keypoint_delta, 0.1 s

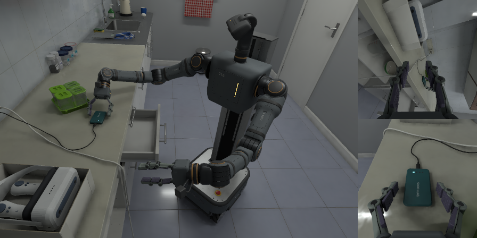R -372 666 889, 0 57 -82, -100 0 0, 88. L -73 557 437, -97 22 13, -17 -94 28, 40. Camera 1537, 4 60 80, 100 -6 0

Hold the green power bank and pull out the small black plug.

R499502500461499499540499499 L500500500
